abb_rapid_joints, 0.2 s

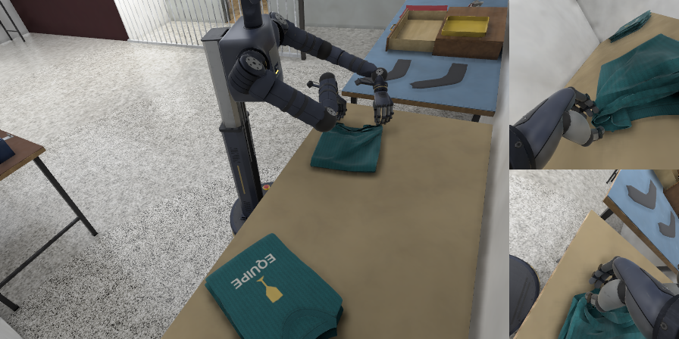R joints 52 -3 -92 92 37 -79 29, 339 154 36, -3 -33 -94, 42 85 -31, 16, tips 15 33 124, 21 64 125, 4 63 125, -13 59 122, -28 61 110. L joints 45 38 -62 70 115 -53 -75, 545 124 42, -2 -33 -94, -21 92 -32, 28, tips 15 -25 124, 21 -68 125, 4 -68 125, -13 -69 122, -27 -71 109. Torso joints 759. Base. Camera 425 -1213 942, -28 70 -66, 96 25 -15
T_ROB_R: MoveAbsJ [51.8,-3.0,-91.8,92.4,37.1,-78.6,29.5], vmax, fine, tool0;
T_ROB_R: g_MoveTo 15.7;
T_ROB_R: Set_thumb [15.2,33.2,124.3];
T_ROB_R: Set_index [21.0,64.4,125.0];
T_ROB_R: Set_middle [3.7,63.3,125.3];
T_ROB_R: Set_ring [-12.6,59.5,121.7];
T_ROB_R: Set_little [-27.8,61.4,109.5];
T_ROB_L: MoveAbsJ [44.8,37.6,-61.5,70.4,115.5,-53.4,-74.8], vmax, fine, tool0;
T_ROB_L: g_MoveTo 28.1;
T_ROB_L: Set_thumb [15.0,-25.2,124.3];
T_ROB_L: Set_index [21.1,-68.2,125.3];
T_ROB_L: Set_middle [3.9,-68.4,125.0];
T_ROB_L: Set_ring [-12.7,-68.7,121.6];
T_ROB_L: Set_little [-27.3,-70.8,108.8];
Set_torso [759.3];
Set_base [0.0,0.0,0.0];

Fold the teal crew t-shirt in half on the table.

T_ROB_R: MoveAbsJ [51.0,-2.3,-91.2,93.1,35.1,-75.3,30.0], vmax, fine, tool0;
T_ROB_R: g_MoveTo 27.3;
T_ROB_R: Set_thumb [15.2,25.2,124.3];
T_ROB_R: Set_index [21.0,68.4,125.0];
T_ROB_R: Set_middle [3.7,68.3,125.3];
T_ROB_R: Set_ring [-12.6,68.5,121.7];
T_ROB_R: Set_little [-27.8,69.6,109.5];
T_ROB_L: MoveAbsJ [47.3,39.2,-64.5,72.3,112.3,-52.8,-71.0], vmax, fine, tool0;
T_ROB_L: g_MoveTo 27.7;
T_ROB_L: Set_thumb [14.9,-25.7,124.4];
T_ROB_L: Set_index [21.1,-68.1,125.3];
T_ROB_L: Set_little [-27.8,-70.1,109.3];
